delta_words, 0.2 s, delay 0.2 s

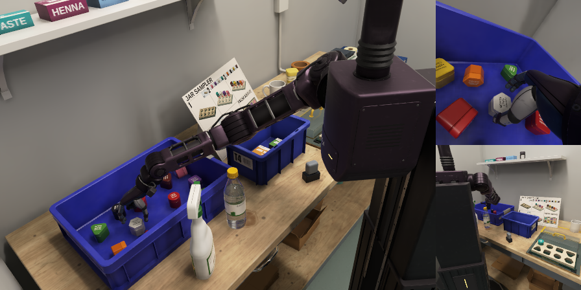R -332 785 766, 0 98 -21, -100 0 3, 57, tips 13 4 105, 20 74 105, 5 74 105, -8 34 55, -18 33 50. Base. Camera 846, -5 57 82, 100 9 0

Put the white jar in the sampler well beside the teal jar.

R right 1 down 18 near 1 tipaway 0t500500500m500501500r500500500l499500499 B500500500
